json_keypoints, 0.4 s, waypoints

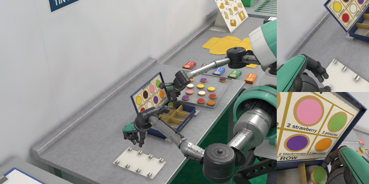R 561 -82 52, 0 0 -100, 77 -64 0, 25, tips 15 19 124, 15 74 125, 6 44 66, -10 42 59, -21 41 54. L 485 359 130, 0 -1 -100, -93 36 -1, 14, tips 15 -32 124, 23 -62 126, 7 -61 125, -10 -40 66, -21 -39 59. Base. Camera -230 1365 1089, 49 -71 -50, -84 -53 -7
{"right": {"points": [560.8, -82.3, 171.6, 543.1, -67.9, 51.7, 578.1, -96.8, 51.6], "thumb": [15.0, 18.5, 124.1], "index": [15.4, 74.0, 125.4], "middle": [6.3, 43.7, 66.4], "ring": [-9.7, 41.5, 58.8], "little": [-21.5, 40.8, 53.6]}, "left": {"points": [485.0, 360.3, 250.1, 469.4, 365.5, 130.0, 501.4, 353.2, 130.2], "thumb": [15.1, -32.3, 124.4], "index": [23.3, -61.8, 125.7], "middle": [6.6, -61.4, 125.4], "ring": [-9.7, -40.4, 65.7], "little": [-21.1, -39.5, 59.4]}, "base": [0.0, 0.0, 0.000]}

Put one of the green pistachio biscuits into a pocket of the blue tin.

{"right": {"points": [560.5, -82.3, 150.4, 542.8, -67.7, 30.4, 578.0, -96.7, 30.3], "thumb": [15.1, 17.4, 124.2], "index": [15.3, 75.1, 125.6], "middle": [6.3, 43.7, 67.0], "ring": [-9.8, 41.7, 58.5], "little": [-20.7, 40.0, 54.4]}, "left": {"points": [485.1, 360.1, 250.2, 469.5, 365.3, 130.1, 501.3, 353.1, 130.3], "thumb": [15.2, -32.4, 124.4], "index": [23.3, -61.4, 125.8], "middle": [6.6, -61.5, 125.4], "ring": [-9.7, -40.4, 65.6], "little": [-20.9, -39.5, 59.4]}, "base": [0.0, 0.2, 0.000]}
